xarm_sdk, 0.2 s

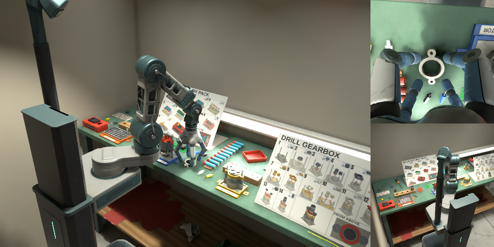R 407 -177 33, -1 1 -100, 68 73 0, 66, tips 0 -42 158, 42 0 158, 0 43 158, -42 0 158. Base. Camera -611 -928 791, 72 56 -41, 62 -79 1
arm.set_servo_cartesian([407.0, -176.8, 32.9, -180.0, -0.5, 137.3])
arm.set_gripper_position(349)
arm.move_thumb(0.0, -42.4, 157.6)
arm.move_index(42.2, 0.0, 157.6)
arm.move_middle(0.0, 42.5, 157.6)
arm.move_ring(-42.4, 0.0, 157.5)
base.move(0.0, 0.0, 0.0)

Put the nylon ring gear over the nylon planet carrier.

arm.set_servo_cartesian([407.2, -177.0, 22.7, -180.1, -0.3, 137.3])
arm.move_thumb(0.0, -42.6, 157.7)
arm.move_index(42.6, 0.0, 157.7)
arm.move_middle(0.0, 42.9, 157.8)
arm.move_ring(-42.1, 0.0, 157.6)
